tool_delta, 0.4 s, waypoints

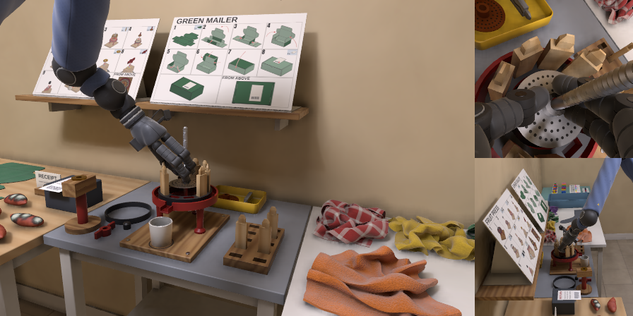R -131 241 797, 65 75 12, 50 -30 -81, 8, tips 0 -16 176, 15 8 175, -15 21 178. Base. Camera 395, 1 24 97, 100 -3 0

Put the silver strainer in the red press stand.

R479489524500500500492t500508496i500498499m500486495 B500500500
